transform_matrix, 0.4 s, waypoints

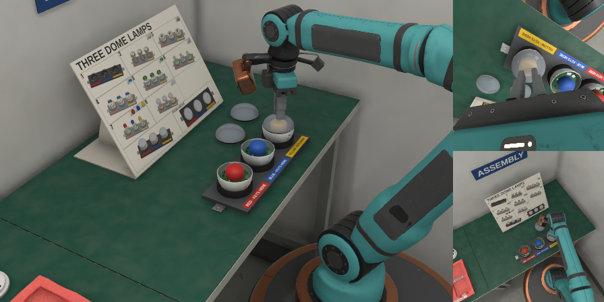R 333 3 897, 0 0 -100, -86 51 0, 14. Camera -503 890 1612, 63 -54 -57, -65 -76 0
matrix: -0.513 -0.859 0.002 0.333 -0.859 0.513 0.000 0.003 -0.001 -0.002 -1.000 0.897; gripper: 0.014

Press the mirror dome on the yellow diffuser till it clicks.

matrix: -0.512 -0.859 -0.005 0.332 -0.859 0.512 -0.002 0.003 0.004 0.003 -1.000 0.879
